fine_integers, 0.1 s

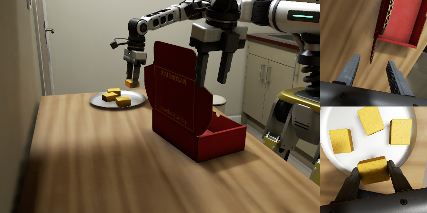R 493 -447 76, 14 0 -99, -2 -100 0, 50. L 568 153 225, 0 -17 -99, -100 -1 0, 50. Base. Camera 1010 728 405, -46 -83 -32, -88 48 1
49343,-44684,7564,31330,-250,2200,4965,56764,15301,22546,21452,-21179,1849,4969,0,0,0

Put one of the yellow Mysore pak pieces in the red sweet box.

49166,-40832,10364,31343,-118,2181,4738,56774,15294,22572,21450,-21184,1855,4969,15,-5,-1
